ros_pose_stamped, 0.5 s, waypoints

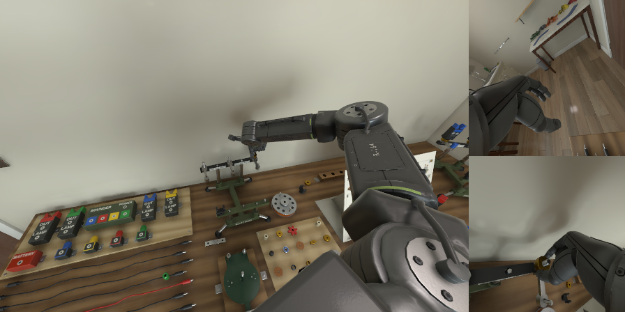R 569 -401 1022, 0 1 -100, 57 -82 -1, 12, tips 11 22 104, 12 56 105, 5 38 53, -8 34 48, -18 33 44. L 469 685 1109, -1 0 -100, 8 -100 0, 44, tips 12 -11 105, 20 -67 105, 6 -68 105, -8 -34 55, -18 -33 50. Base. Head -30 43. Camera 125 -41 1541, 63 -37 -68, -51 -86 0
right_pose: {position: {x: 0.5687, y: -0.4009, z: 1.0220}, orientation: {x: -0.954, y: -0.300, z: -0.001, w: 0.006}}
right_gripper: {position: 0.0123}
right_thumb: {thumb_x: 0.0112, thumb_y: 0.0218, thumb_z: 0.1042}
right_index: {index_x: 0.0124, index_y: 0.0559, index_z: 0.1052}
right_middle: {middle_x: 0.0055, middle_y: 0.0376, middle_z: 0.0534}
right_ring: {ring_x: -0.0080, ring_y: 0.0339, ring_z: 0.0482}
right_little: {little_x: -0.0178, little_y: 0.0333, little_z: 0.0440}
left_pose: {position: {x: 0.4688, y: 0.6849, z: 1.1094}, orientation: {x: -0.999, y: -0.040, z: 0.005, w: 0.001}}
left_gripper: {position: 0.0442}
left_thumb: {thumb_x: 0.0124, thumb_y: -0.0108, thumb_z: 0.1046}
left_index: {index_x: 0.0203, index_y: -0.0672, index_z: 0.1051}
left_middle: {middle_x: 0.0057, middle_y: -0.0679, middle_z: 0.1049}
left_ring: {ring_x: -0.0079, ring_y: -0.0337, ring_z: 0.0551}
left_little: {little_x: -0.0181, little_y: -0.0332, little_z: 0.0498}
base: {forward: 0.0000, left: 0.0000, turn_left: 0.000}
head: {pan: -0.531, tilt: 0.752}

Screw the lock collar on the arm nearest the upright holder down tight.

right_pose: {position: {x: 0.5686, y: -0.4000, z: 1.0225}, orientation: {x: -0.981, y: -0.194, z: 0.001, w: 0.000}}
right_gripper: {position: 0.0000}
right_thumb: {thumb_x: 0.0150, thumb_y: 0.0389, thumb_z: 0.0992}
right_index: {index_x: 0.0154, index_y: 0.0382, index_z: 0.0997}
right_middle: {middle_x: 0.0054, middle_y: 0.0375, middle_z: 0.0534}
right_ring: {ring_x: -0.0081, ring_y: 0.0340, ring_z: 0.0481}
right_little: {little_x: -0.0174, little_y: 0.0333, little_z: 0.0439}
left_pose: {position: {x: 0.4690, y: 0.6850, z: 1.1093}, orientation: {x: -0.999, y: -0.040, z: 0.005, w: 0.001}}
left_gripper: {position: 0.0444}
left_thumb: {thumb_x: 0.0125, thumb_y: -0.0109, thumb_z: 0.1046}
left_index: {index_x: 0.0203, index_y: -0.0674, index_z: 0.1051}
left_middle: {middle_x: 0.0057, middle_y: -0.0680, middle_z: 0.1048}
left_ring: {ring_x: -0.0079, ring_y: -0.0337, ring_z: 0.0546}
left_little: {little_x: -0.0180, little_y: -0.0333, little_z: 0.0498}
head: {pan: -0.530, tilt: 0.752}
